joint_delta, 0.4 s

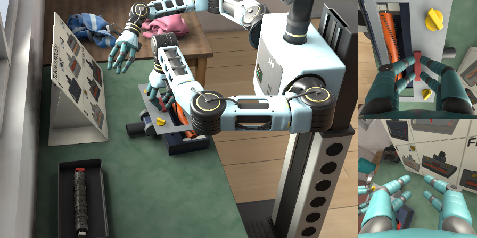R joints 49 78 -53 93 -51 52 -110, 544 -308 934, 44 69 -57, 42 -72 -55, 25, tips 19 -21 131, 19 21 131, -19 21 131, -19 -21 131. L joints 84 -5 -81 78 -98 97 87, 415 -116 914, 1 -1 -100, 100 10 1, 7, tips 19 12 130, 19 -11 131, -19 -11 131, -19 12 130. Torso joints 633. Base. Camera 629 1159 1905, -16 -76 -63, -98 18 4

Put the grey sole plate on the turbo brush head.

R500499500499499500500499t500500500i500500500m500500500r500500500 L469515469596470471581493t500474485i500539471m500538472r500462472 B500500500
